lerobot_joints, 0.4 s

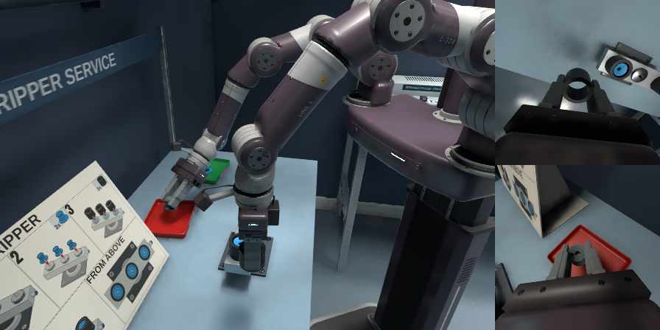R joints 15 63 33 59 116 37 29, 642 -223 76, 69 37 -62, 46 -89 -1, 28. L joints -6 41 24 77 1 39 166, 519 139 172, 0 0 -100, -33 -94 0, 48. Torso joints 866. Base. Camera 683 602 638, -27 -83 -49, -95 31 0
{"right_j1.pos": 15.3, "right_j2.pos": 63.2, "right_j3.pos": 33.4, "right_j4.pos": 58.9, "right_j5.pos": 116.3, "right_j6.pos": 36.9, "right_j7.pos": 28.9, "right_grip.pos": 29, "left_j1.pos": -5.9, "left_j2.pos": 40.8, "left_j3.pos": 23.7, "left_j4.pos": 76.7, "left_j5.pos": 0.5, "left_j6.pos": 38.6, "left_j7.pos": 166.3, "left_grip.pos": 51, "t1.pos": 865.7, "forward.pos": 0.0, "left.pos": 0.0, "turn_left.pos": 0.0}

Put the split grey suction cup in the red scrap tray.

{"right_j1.pos": 15.7, "right_j2.pos": 69.0, "right_j3.pos": 31.7, "right_j4.pos": 53.8, "right_j5.pos": 117.6, "right_j6.pos": 35.9, "right_j7.pos": 29.0, "right_grip.pos": 0, "left_j1.pos": -5.9, "left_j2.pos": 40.9, "left_j3.pos": 23.7, "left_j4.pos": 76.7, "left_j5.pos": 0.5, "left_j6.pos": 38.6, "left_j7.pos": 166.4, "left_grip.pos": 40, "t1.pos": 865.8, "forward.pos": 0.0, "left.pos": 0.0, "turn_left.pos": 0.0}
